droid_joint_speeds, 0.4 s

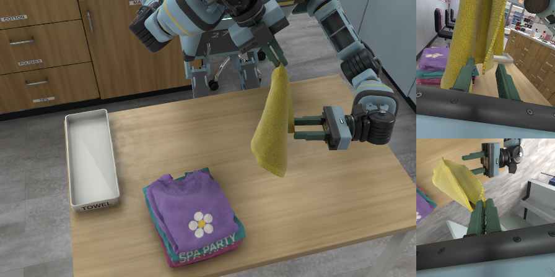R joints 143 15 -55 55 94 -101 52, 619 -78 1213, 25 50 -83, -1 86 52, 4. L joints 99 13 -43 54 -47 77 -75, 630 -4 994, -20 -98 1, -98 20 0, 36. Torso joints 316. Base. Camera 1327 -414 1828, -64 16 -75, 24 97 1

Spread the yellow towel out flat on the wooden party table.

[0.00, 0.00, 0.00, 0.00, 0.00, 0.00, 0.00, 0.99, -0.01, -0.04, -0.02, 0.03, -0.02, -0.06, 0.02, 0.70, 0.000, 0.000, 0.000, 0.000]
